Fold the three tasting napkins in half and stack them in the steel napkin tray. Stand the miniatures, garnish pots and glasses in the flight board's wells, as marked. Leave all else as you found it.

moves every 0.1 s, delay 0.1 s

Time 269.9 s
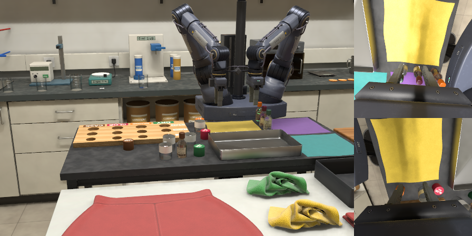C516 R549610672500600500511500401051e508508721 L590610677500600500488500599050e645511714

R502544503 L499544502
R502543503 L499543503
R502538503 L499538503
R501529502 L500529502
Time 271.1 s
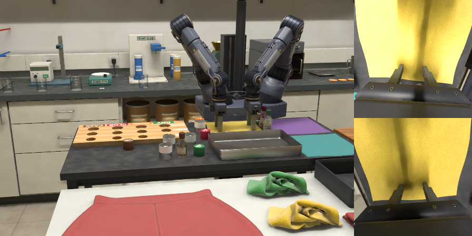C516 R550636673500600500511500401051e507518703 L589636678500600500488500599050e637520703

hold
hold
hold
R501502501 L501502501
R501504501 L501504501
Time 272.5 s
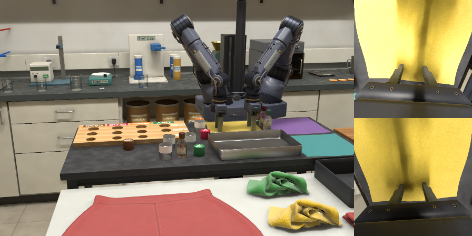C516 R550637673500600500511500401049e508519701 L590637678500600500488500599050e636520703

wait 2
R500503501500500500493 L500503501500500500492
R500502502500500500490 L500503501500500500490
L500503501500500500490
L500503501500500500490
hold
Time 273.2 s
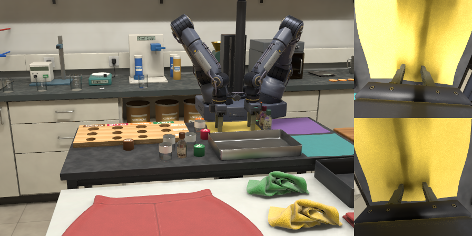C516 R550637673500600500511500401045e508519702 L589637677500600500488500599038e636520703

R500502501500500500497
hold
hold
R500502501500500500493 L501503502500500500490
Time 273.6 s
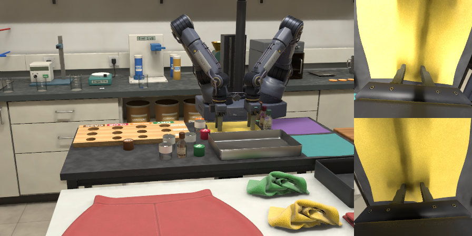C516 R550637673500600500511500401037e508519702 L589637677500600500488500599038e636521703

L501503502500500500490
L501503501500500500503
hold
hold
hold
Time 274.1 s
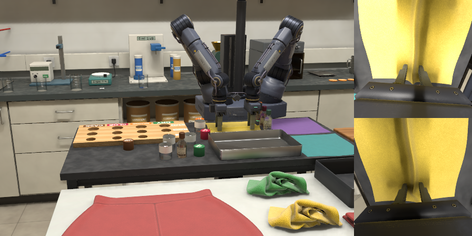C516 R550637673500600500511500401031e508519702 L589637677500600500488500599031e636520703

R500499501 L500500501
hold
R501500501500500500503
hold
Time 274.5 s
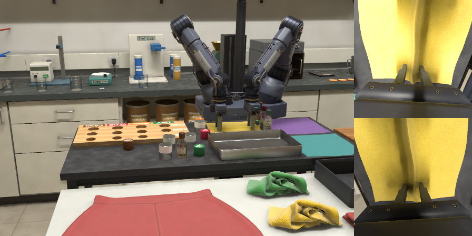C516 R550637673500600500511500401030e508519702 L589637677500600500488500599032e636520703

hold
R500501501500500500494 L501501501500500500492
R500502501500500500490 L501502501500500500490
R501502501500500500490 L501502501500500500490
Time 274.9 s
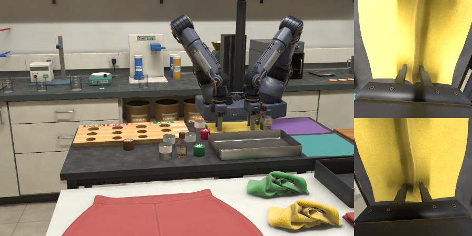C516 R550637673500600500511500401031e508519702 L589637677500600500488500599032e636520703

R501502501500500500490
R500502501500500500495 L501502501500500500490
L501502501500500500497
hold
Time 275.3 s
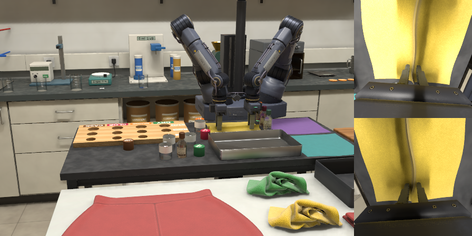C516 R550637673500600500511500401019e508519702 L589637677500600500488500599017e636520703

R500502501500500500493 L501502501500500500496
hold
hold
L501502501500500500493
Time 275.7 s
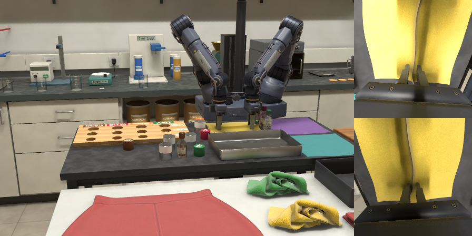C516 R550637673500600500511500401013e508519702 L589637677500600500488500599014e636520703

hold
hold
R500502501500500500495 L501502501500500500495
hold
R500502501500500500495 L501502501500500500503
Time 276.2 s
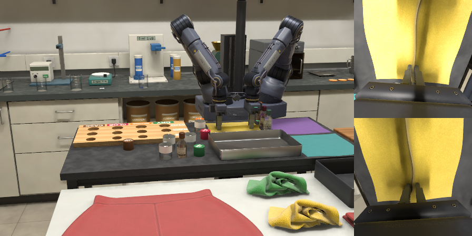C516 R550637673500600500511500401013e508519702 L589637677500600500489500599006e636520703

hold
R500502501500500500495 L501502501500500500495
hold
hold
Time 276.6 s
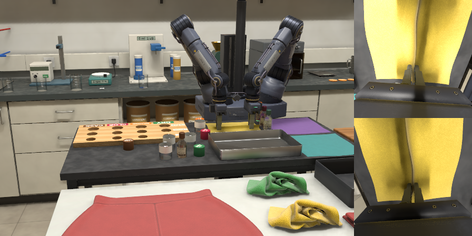C516 R550637673500600500511500401006e508519702 L589637677500600500489500599003e636520703

hold
hold
hold
hold
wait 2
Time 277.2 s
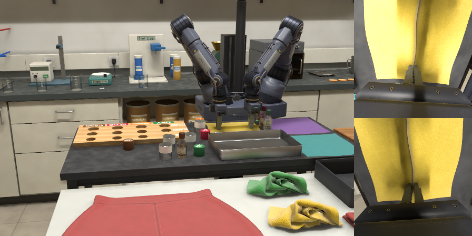C516 R550637673500600500511500401002e508519702 L589637677500600500489500599002e636520703

hold
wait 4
R500497501 L501497501
R500492501 L501492501
R501485501 L501485502
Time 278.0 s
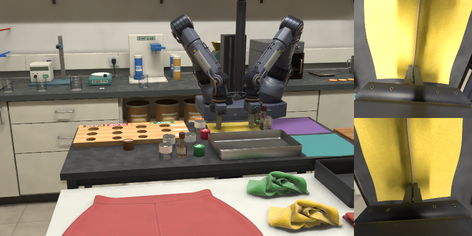C516 R550636673500600500511500401002e508519702 L589636677500600500489500599002e636520703

R501480501 L501480502
R501477501 L500477501500501500500
R500476501 L500477501
R500475501 L501476501
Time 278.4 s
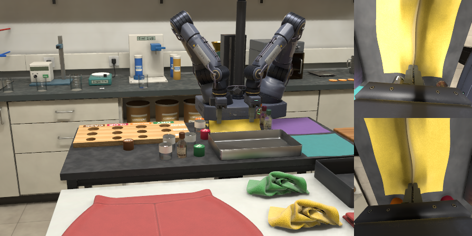C516 R550628673500600500511500401002e507515708 L589628677500600500489500599002e639517706

R501474500 L501473500
R501472500 L501471500
R501470499 L501470499
R501470499 L501471499
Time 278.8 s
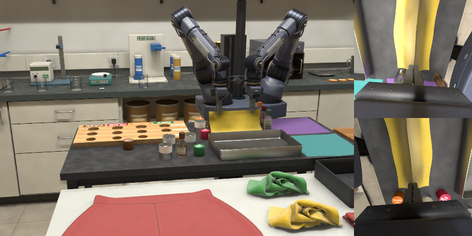C516 R550614673500600500511500401002e508509720 L589614677500600500489500599002e644512713

R501473498 L501473498
R501476495 L501476496500499500500
R502479491499500500500 L502479491499499500500
R502480483497500500500 L503481484498499500500
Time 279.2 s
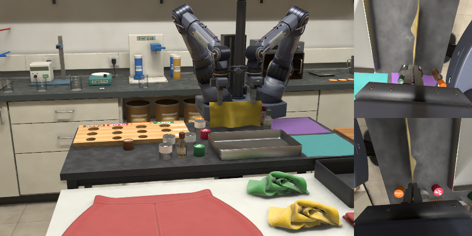C516 R550604670500600499511499401002e509506725 L590604675500600499489501599002e646510716

R503481476497499500500 L503481477497500500500
R504482469496499500500 L504482470495500499500
R505484465495500499500 L505484466495499499500
R505486463494500499500 L505486464495499499500
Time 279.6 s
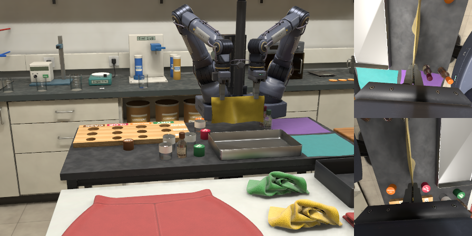C516 R552596657501600494512494401002e509508720 L591596662501600494488506599002e646511714

R505488462494499500500 L505489462494499500500
R505492463495499500500 L505492463494500500500
R505495465495500499500e499512476 L505495465495500499500
R504498465495500499500 L504498466495500499500
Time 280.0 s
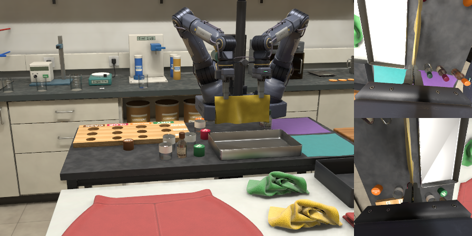C516 R554593641502599487513487402002e509512710 L593593646501599487488513598002e644514709

R504499465495500500500 L504499466495500499500
R505500464495500500500 L505499464495500500500
R505499463495500499500 L505500463495500500500
R505500464495500499500 L505501464495500500500
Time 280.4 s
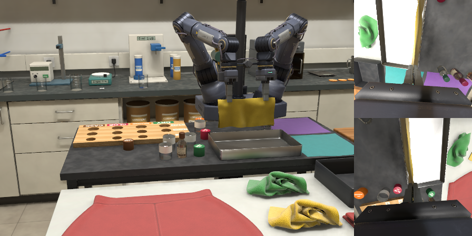C516 R555593627503598482513481403002e511516702 L595593632502598482488519597002e641518705

R505501465495500500500 L505501465495500499500
R505501467495500500500 L504501467495500499500
R504500469495500500500 L504501469495500500500
R503501472496500499500 L504502472496500500500
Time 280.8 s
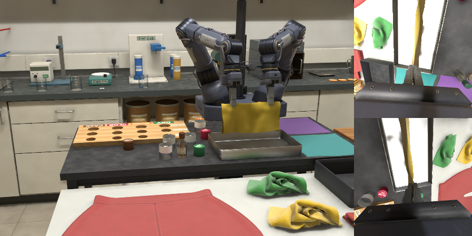C516 R557593610503597475513474404002e515524691 L596594615503597475488526596002e636527696

R504503475496500499500 L505503475496500500500
R504506476496500500500 L504506476
R504508477496500500500 L504508477497500500500
R504511478497500500500 L503512478496500499500
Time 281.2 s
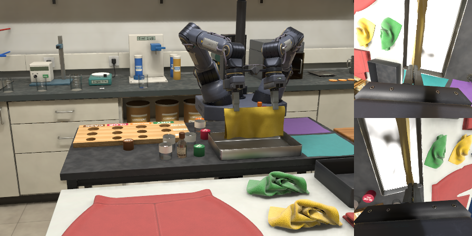C516 R559596599504595470513470406002e519529685 L598596604503596471488529595002e633535691

R503513479497500500500 L503513479
R503513482497500500500 L503513482497500500500
R503512485 L503512484
R503508490498500500500 L503508489498500500500
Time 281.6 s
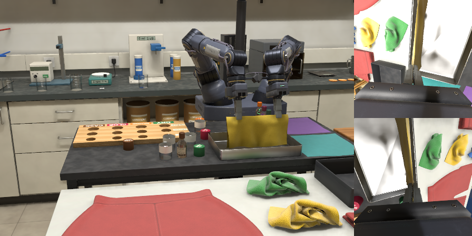C516 R559602591504594467513467406002e521534680 L599602596504594467488533594002e630542687

R502505493 L502506494
hold
L500500501499500500500
hold
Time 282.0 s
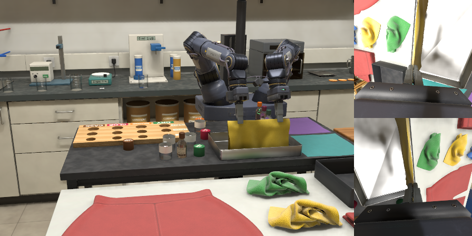C516 R560604588504594466513466407002e523537678 L599604593504594466488534593002e629547685

hold
hold
hold
L501499502
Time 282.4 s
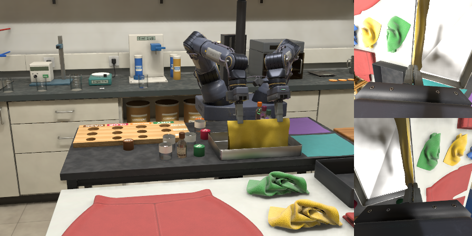C516 R560604588504594466512466407002e523537678 L599604593504594466488534593002e629546685

L502499503
hold
L501499502
hold
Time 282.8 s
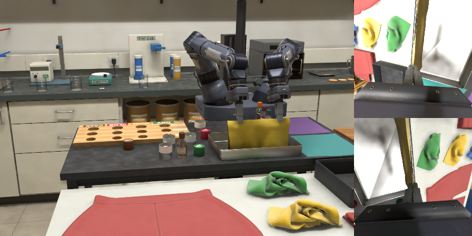C516 R560604588504594466512466407002e523537678 L599604594504594466488534593002e629546686

hold
hold
hold
hold
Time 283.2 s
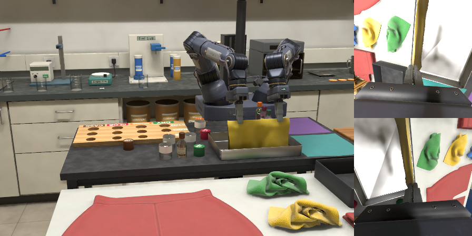C516 R560604588504594466512466407002e523537678 L599604594504594466488534593002e629546686

hold
hold
hold
R501504499499500500500e498508496 L501504499
R501509497e499510495 L501509498499500500500
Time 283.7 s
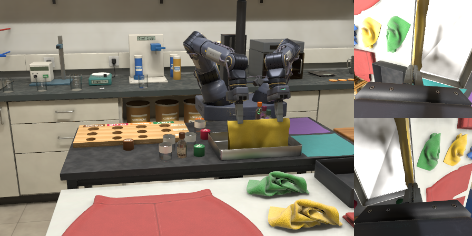C516 R560604588504594466513466407002e522537678 L599604594504594466488534593002e629546685

R501512497498500499500 L501512498498500500500
R501510500 L502510500
R500508507497500500500 L501508507497500500500
R499506514497500500500 L499506513497500499500
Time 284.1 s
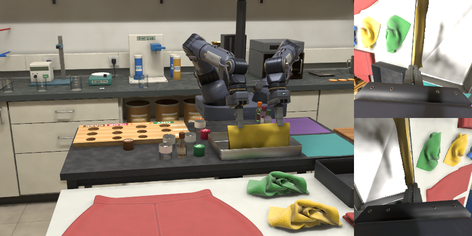C516 R560609587505593464512464408002e521538678 L599609593504593464488536593002e630545686

R498505519497500499500 L498505519497500499500
R498506520497500499500 L498506521497500500500
R499507519497500500500 L499507520496500500500
R499507517497500500500 L499507517497500500500
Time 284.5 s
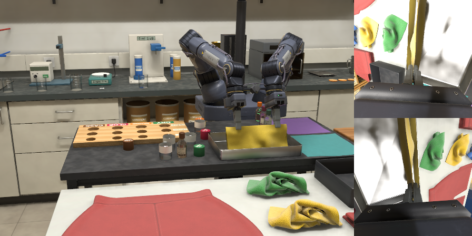C516 R559612595506591459512459410002e517533683 L598612600505591459488541590002e633536691

R499508515497500500500 L499508516497500500500
R499509515497500499500 L499509516497500500500
R499509516497500499500 L499509515497500499500
R498509515497500500500 L499509515497500499500e499494504
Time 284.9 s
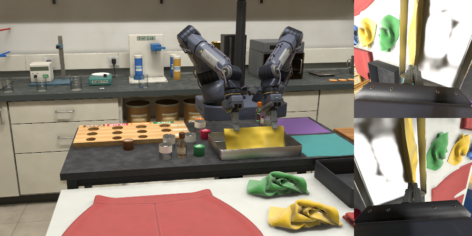C516 R559616601506589456511455411002e515529686 L598616606505589455488545588002e633531694

R499510514497500500500 L499510514497500500500
R499511514496500500500 L499511514497500500500
R499512514496500500500 L499513514497500499500
R499512513497500499500 L499512513496500499500
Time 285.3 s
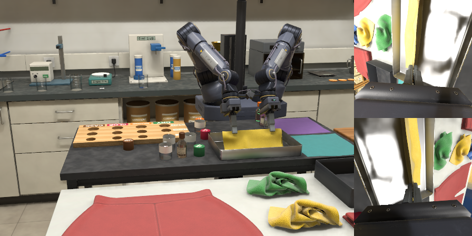C516 R558621607506587451511451414002e516526689 L597621612506587451489549586002e631528696

R499512513497500499500 L499512513497500500500
R499512512497500500500e504498500 L500512512497500500500
R500512511497500500500e506499499 L500512512497500500500
R499513511497500500500e507500498 L500513511497500499500
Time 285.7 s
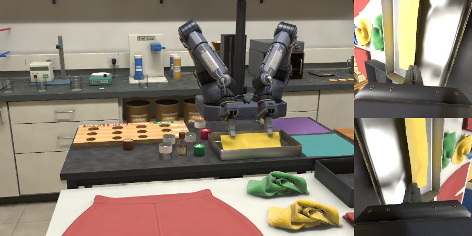C516 R557626611507585448511447416002e517525689 L596626616506585448489553584002e628527698

R499513511497500500500e506500498 L499513511497500499500
R499512510497500500500e503502496 L499512510497500500500
R500509508e500503496 L500509508498500500500
R500506506498500500500e498504497 L500506506
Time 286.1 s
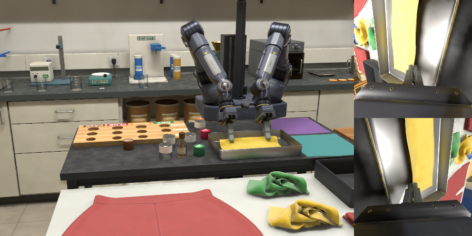C516 R556632615507582444511443418002e519525688 L596632621507582444489557582002e619527701

L501503504499500500500
hold
hold
hold
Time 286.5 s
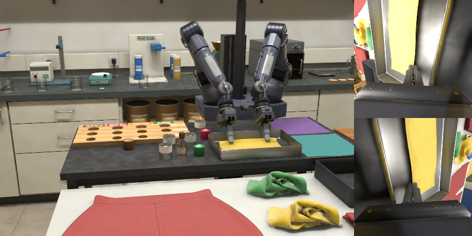C516 R556633616508582443511442419002e519525688 L596633622507582443490557581002e618527701

R501499501500500500516 L501499501500500500516
hold
hold
hold
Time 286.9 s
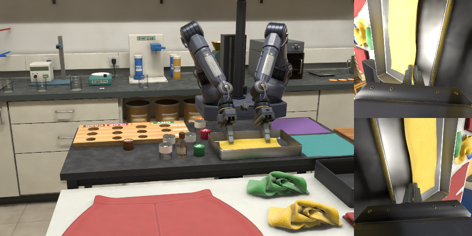C516 R556633616508582443511443419002e519525688 L596633622507582443490557581018e618527701

hold
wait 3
R500498502500500500489 L500498502500500500490
R500497505 L500497504
R500494507500500500493 L500494507500500500493
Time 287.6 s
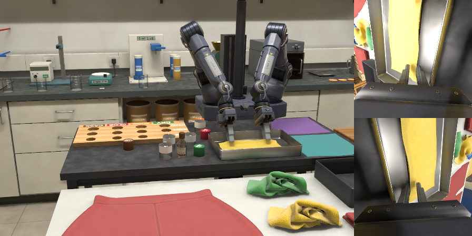C516 R556633616508582443511443419018e519525688 L596633622507582443490557581018e618527701

R500491508 L500491508
R500489508 L500489508500499500510
R500488508500500500513 L500488508500500500508
R500485507501501500512 L500485507501500500500
